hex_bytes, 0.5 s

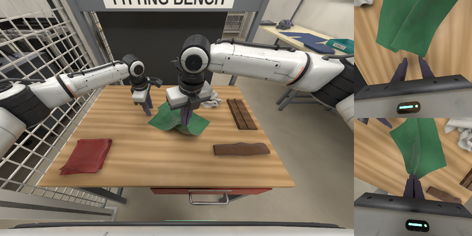R 31 359 297, -3 99 10, 94 0 35, 2. L -147 448 448, 3 99 14, -7 14 -99, 39. Base. Head 0 49. Camera 1372, 0 75 66, 100 0 0

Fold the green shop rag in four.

800800800800800800FB184A8F58C5734707B7DB77800800800800800
